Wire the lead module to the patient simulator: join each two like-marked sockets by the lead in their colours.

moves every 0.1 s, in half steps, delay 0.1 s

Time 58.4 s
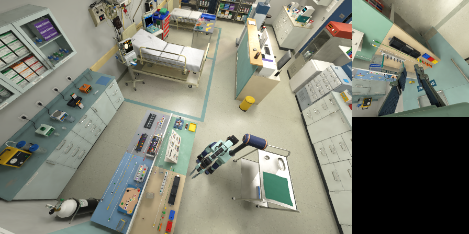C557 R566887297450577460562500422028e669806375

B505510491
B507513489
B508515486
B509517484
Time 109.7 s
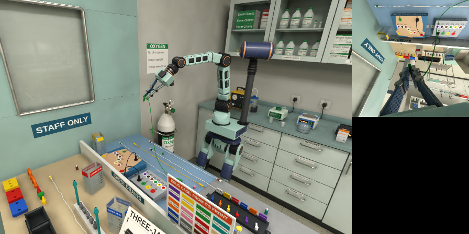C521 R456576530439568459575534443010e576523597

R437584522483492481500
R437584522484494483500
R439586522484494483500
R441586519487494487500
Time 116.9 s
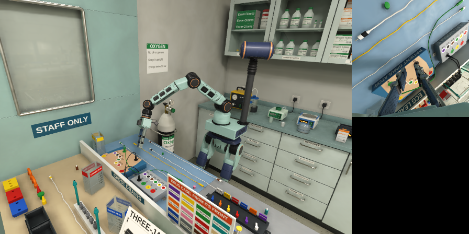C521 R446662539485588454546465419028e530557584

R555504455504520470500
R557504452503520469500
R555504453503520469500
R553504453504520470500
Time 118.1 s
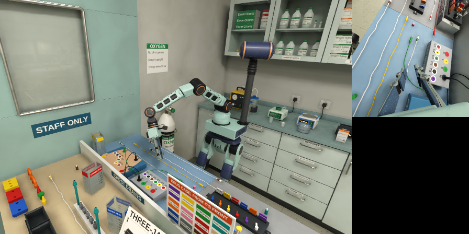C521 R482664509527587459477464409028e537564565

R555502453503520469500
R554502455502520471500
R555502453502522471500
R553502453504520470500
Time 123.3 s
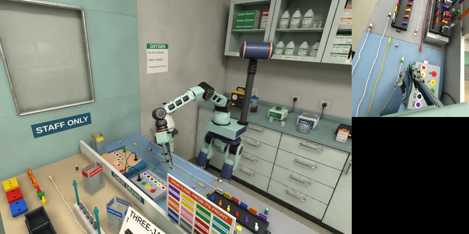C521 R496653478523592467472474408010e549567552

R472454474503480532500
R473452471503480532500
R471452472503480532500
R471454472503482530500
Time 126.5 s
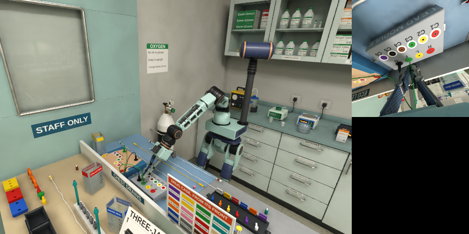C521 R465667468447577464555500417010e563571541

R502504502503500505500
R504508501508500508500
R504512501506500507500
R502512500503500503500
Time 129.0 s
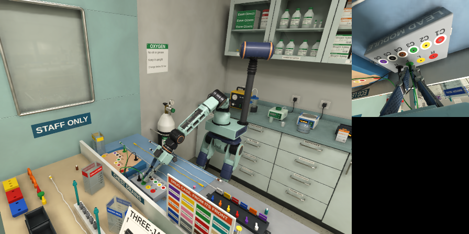C521 R465672468442574467555506417010e566576537

R500562502
R503566503
hold
hold
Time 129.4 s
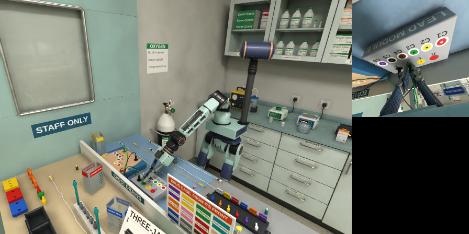C521 R465674468440572465555506417011e566578536

hold
R501532504
R501516504
R503506503
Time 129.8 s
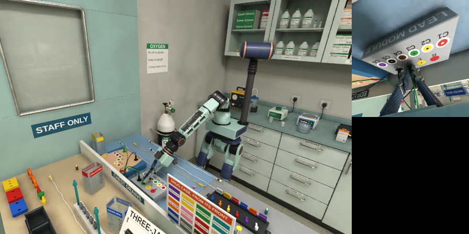C521 R465674468440573465555506417010e566577536

R503498503
R503496503
hold
hold
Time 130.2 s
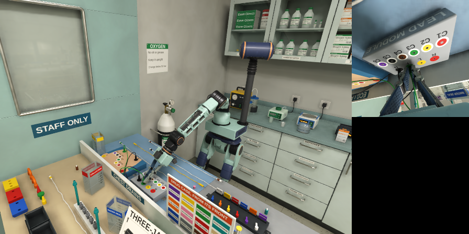C521 R465674468443575467555506417010e566577537

R503496503502500500510
R503496503502500500509
hold
R500498500500500500500
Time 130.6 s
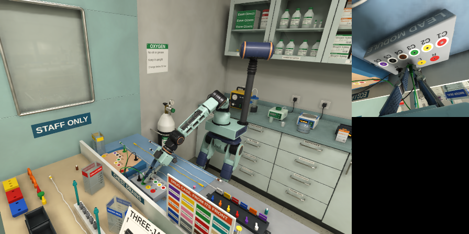C521 R465673469443575467555506417019e566576537

hold
hold
hold
R505496503
R510486506
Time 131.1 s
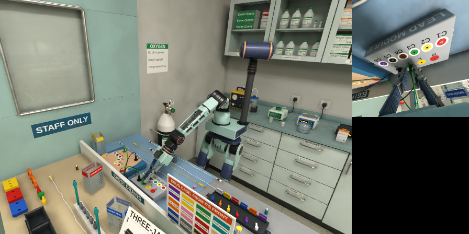C521 R466673469443575468555506417019e566576537

R516472509
R521460512
R521446514
R523432511
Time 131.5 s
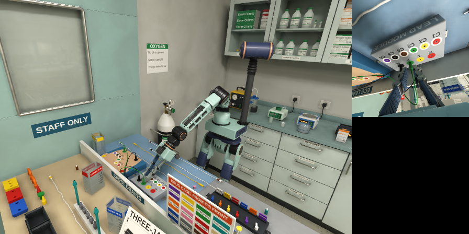C521 R469666471443575467555506417019e569570539

R517424511
R510424506
R505430503
R502440500e516480509
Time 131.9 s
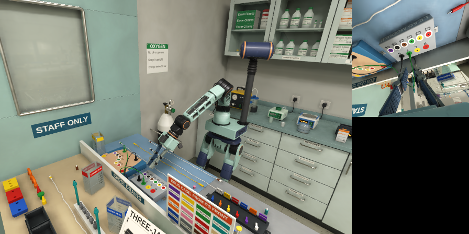C521 R472650473443575467555506417019e575560543

R500458500
R498474500
hold
R500498498
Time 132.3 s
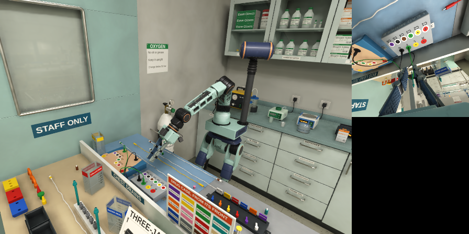C521 R472642473443575467555506417019e577556545

R500500498
R500500500
B501500500
B508497500
B521493500
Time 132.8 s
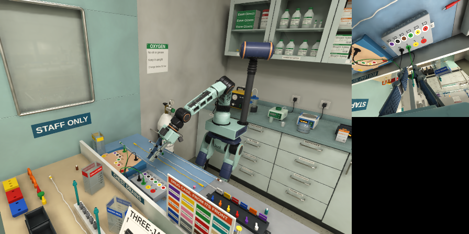C521 R472641473443575467555506417019e577556545

B535488500
B545484499
B551481499
B553481499
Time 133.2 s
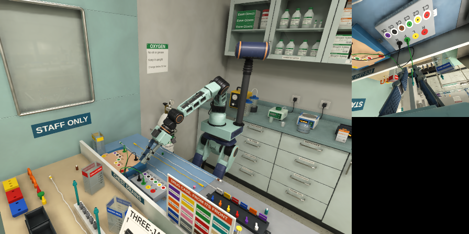C521 R460641466443575467555506417019e564556539

B549483500
B540486500
B528490500
B514495500
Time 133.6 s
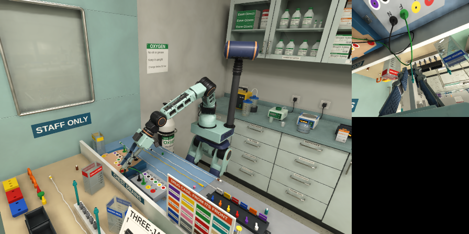C521 R438642456443575468555506417019e541556527

hold
hold
hold
hold
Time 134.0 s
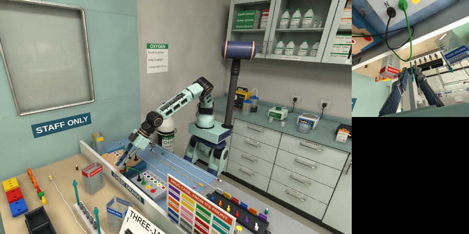C521 R436641455443575467555506417019e541556527

hold
hold
R500496502502498500500
R499490506504498499509
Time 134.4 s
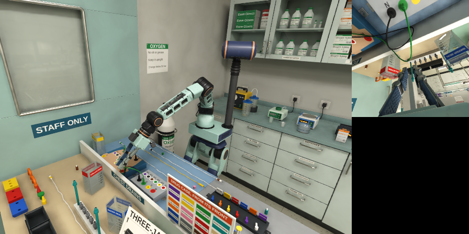C521 R436642455443575468555506417019e541556527

R498478519508494498500
R499472531512490499500
R497468550518486498500
R498470564524484497500
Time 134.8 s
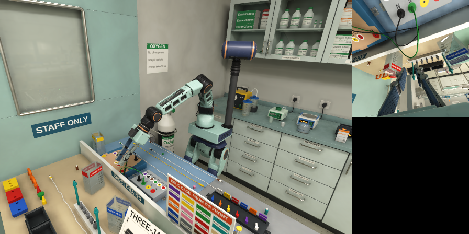C521 R436637460445578470560512421028e540552530

R497476579526482496500
R497484587528480496500
R494492594530478495500
R495498595530478495500
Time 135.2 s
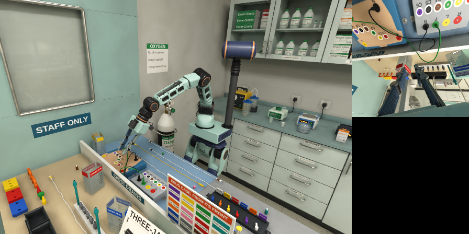C521 R435632480452585480573527437028e537543541

R495502597530478495500
R495500597530480497500
R495500597530480497500
R495502595530480495500
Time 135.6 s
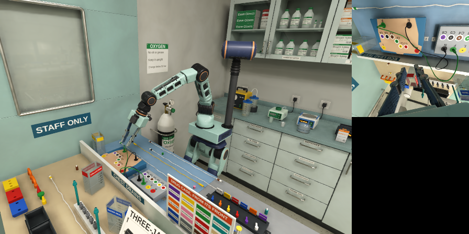C521 R434632499455589490581536454028e536538547

R493502598530478495500
R495500595530478495500
R495500597532480495500e502490516
R495500597530480497500e503492514
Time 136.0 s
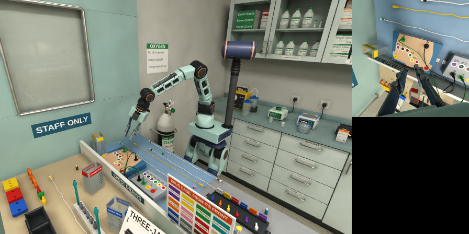C521 R432632520459591503589541478028e534535553

R495500595530478497500
R495498597530478495500
R495500597530480495500
R493500598530480497500
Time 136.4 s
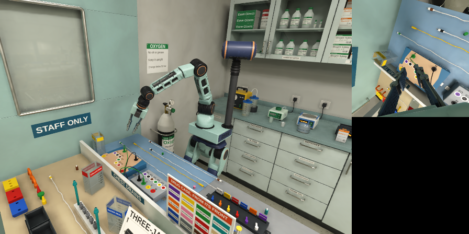C521 R431632545459590518591540505028e535532559

R495500595530480497500
R495502597530478497500
R494506594530478497500
R494512585530480495500
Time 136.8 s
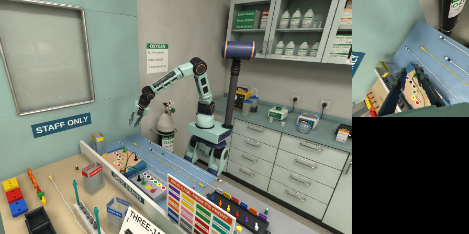C521 R430632563457586529590536526028e535530561

R496528575530480495500
R497546560530478497500
R498564546530478497500e483536442
R498578535530478497500e479552423
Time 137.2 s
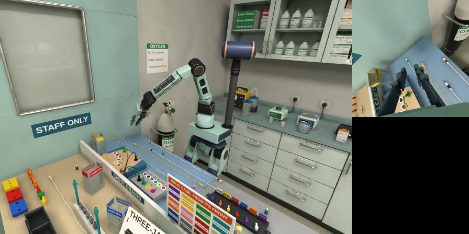C521 R429642580453578541583523550028e531535556

R496586530530478497500e476568413
R499588525528480498500e479582406
R500588520526480496500e483596405
R499580515522482497500e491602412
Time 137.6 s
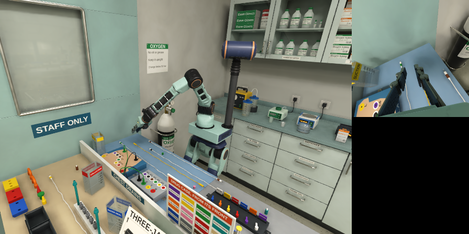C521 R428659585448570549576511565028e527547541

R501568512518486498500e496594429
R499552506514490499500e499574449
R500534502508494500500
R500520500
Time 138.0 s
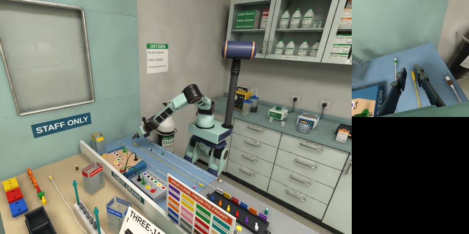C521 R428673588444564552569500573028e526569524

R500508500500498500500
hold
hold
hold
R502510498500502500490
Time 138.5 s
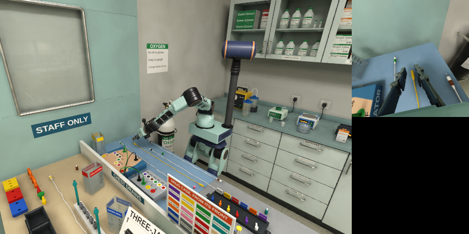C521 R428674588444564552568500573028e526570523

R502520498
R502530500
R502536500
R500536500
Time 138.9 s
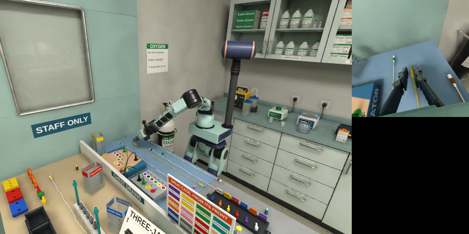C521 R429679588444564553569500573018e525576521

R500532500
R502522500
R502514498
hold
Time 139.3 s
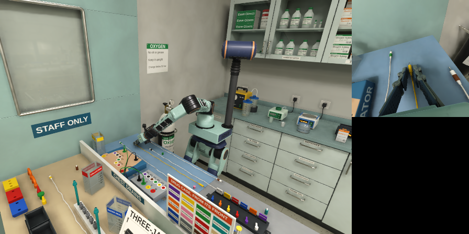C521 R429685588444564553569500573018e524581519

R500504500
R500504500500500498491
R500504500500500498491
R500504500500500500491
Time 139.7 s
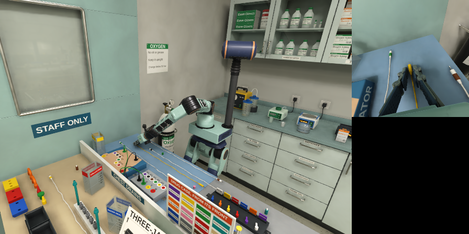C521 R429685587444564553569500572017e524581519

R502504502500500500489
hold
hold
hold
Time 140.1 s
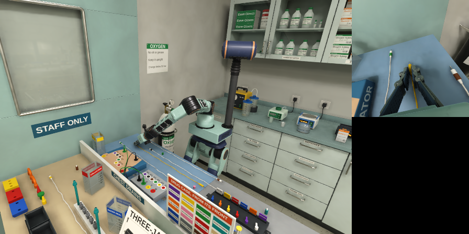C521 R428685587444564553569501573010e524582519

hold
R502498502
R502492500
R502478498498502498500
R503466495494506499500
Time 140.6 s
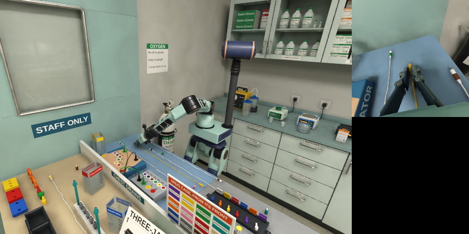C521 R429684587444564553569500572010e524578520

R500458492485510499500
R492450483481512496500
R480450476476516495500
R469452470470518496500
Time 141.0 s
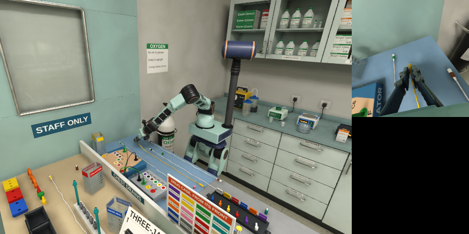C521 R428674584450571549574507566010e520558535

R459456462469520497500
R454460457469520497500
R451464456467520497500
R449462454467520497500
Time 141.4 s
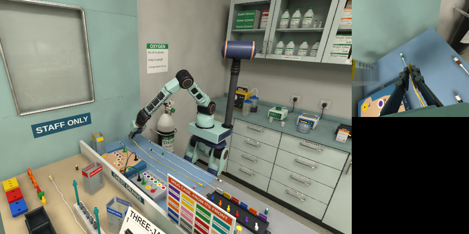C521 R420666577457581540583517553010e513548550

R449462454466520495500
R451464454466520495500
R451466454467518497500
R449464454467520497500
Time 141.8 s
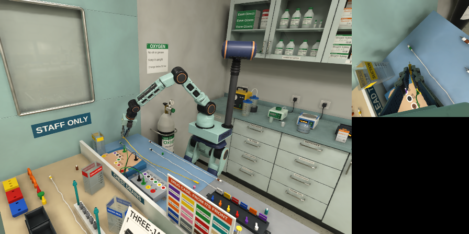C521 R409658566466591524591525534010e506546564

R449464454469520497500
R449464454469520497500
R451466454469520497500
R449464454467520499500
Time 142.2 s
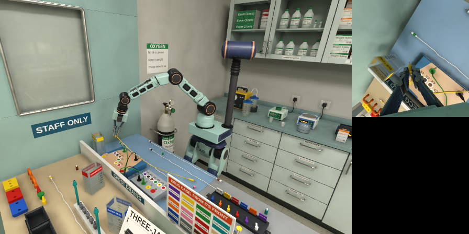C521 R397648554471596504595528510010e496552572

R451464454467520499500
R451464454467520497500
R456472459469520497500
R465482463467520497500
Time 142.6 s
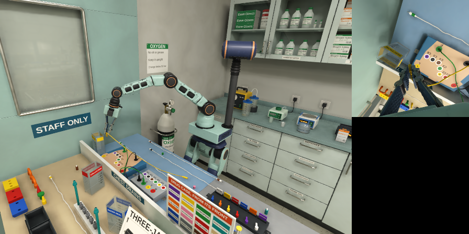C521 R387641545473595488596526491010e490557575

R483500469467520497500
R497516478467520497500
R513538485469520497500
R523552493469520499500
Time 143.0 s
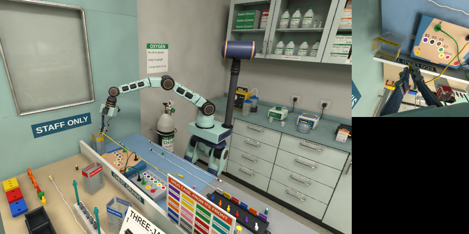C521 R383641539472591469594518471010e486561580

R523564495469520497500e504488536
R517564494470518496500
R508566490475514497500
R500560490479512499500
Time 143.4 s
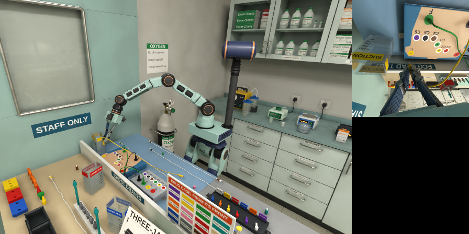C521 R387655537468582452588506452010e486560590

R496550491485508497500
R496538491491506498500
R497524495496504499500
R500514498
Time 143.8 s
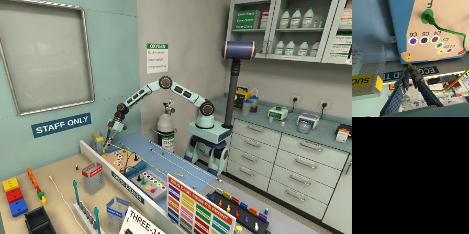C521 R387665534466577446585500447010e482565593

hold
R500500498
hold
hold
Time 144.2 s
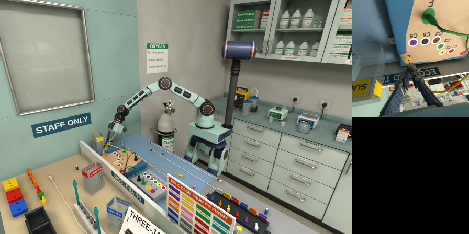C521 R387666534466577446584500447010e482566593

R500504500501500504500
R500508500502500508500
R502510500
R500512500500500502500
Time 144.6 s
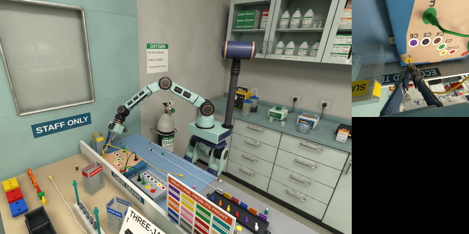C521 R387668534463576446584503447010e482565595

R500512500
R500510500
R500508500
hold
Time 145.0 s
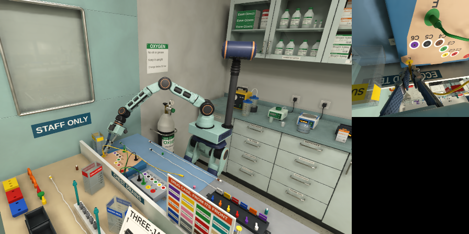C521 R387669534463576446584504447010e481566595

hold
R500516500500500500500
R500526500
R500538500
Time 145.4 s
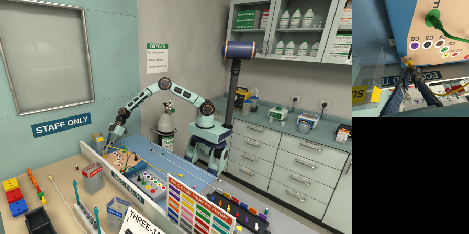C521 R387670534463576446584504447010e481567595

R500548500
R500548500
R500538500
R500522500
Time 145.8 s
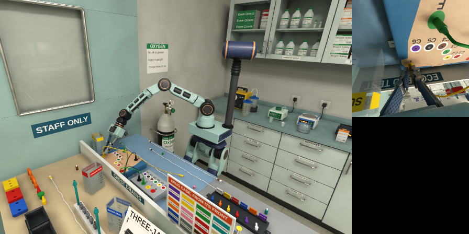C521 R386672534461574444584504447010e480570598

R500508500
R500500500
R500494500
R500492500
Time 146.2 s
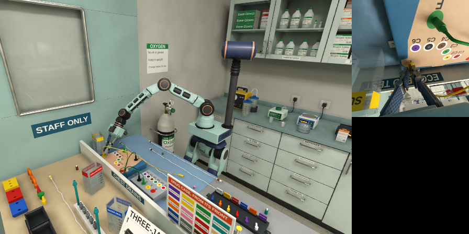C521 R386672534463576446584503446010e480568596

hold
hold
R500492500500500500510
R500492500500500500509
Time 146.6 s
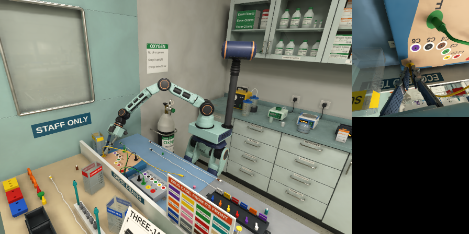C521 R386672534463576447584503447010e481568595

hold
hold
hold
hold
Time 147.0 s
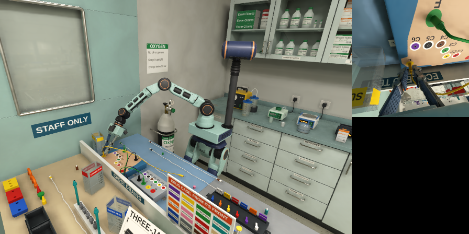C521 R386671534463576447584503447019e481568595

hold
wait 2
R502502502
hold
hold
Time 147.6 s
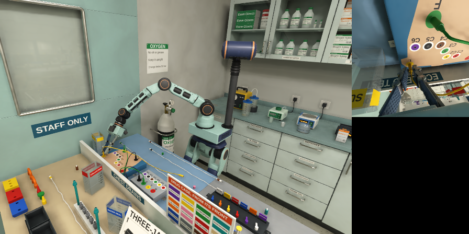C521 R387671534463576447584503447019e481568595

hold
R502496502
R505488505
R509474512499502496500
R516462517502506491509
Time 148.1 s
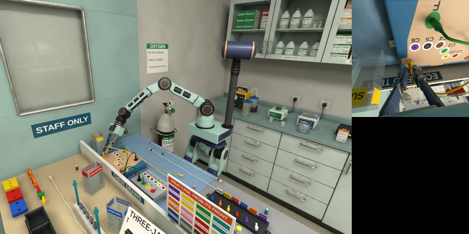C521 R388669535463576447584503446019e482565596

R525444519505510487500
R534432515506512482500
R543428507507516476500
R552432496508518472500
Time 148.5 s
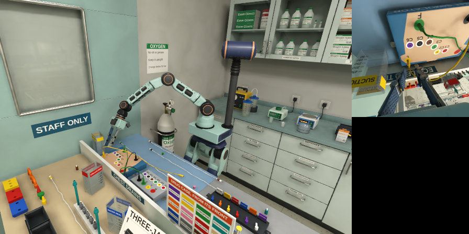C521 R393657539468582452580496440028e491553589

R564442482508520470500
R576456473510522469500
R585476469510520469500
R593488465509520467500
